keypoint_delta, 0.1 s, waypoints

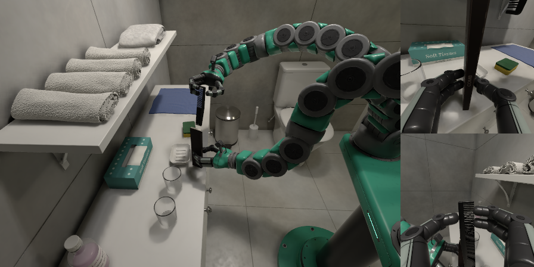R -9 324 610, -38 4 -93, -92 -13 37, 22, tips 0 -22 130, 12 17 131, -12 17 131. L -27 570 564, -81 27 52, 53 -2 85, 10, tips 0 14 146, 12 -13 147, -12 -12 147. Camera 656, -2 64 77, 100 4 0

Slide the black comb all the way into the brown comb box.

R507502511478434514504443507t500505498i500496499m500497499 L501508504494500491504500508t500494497i500505498m500505498
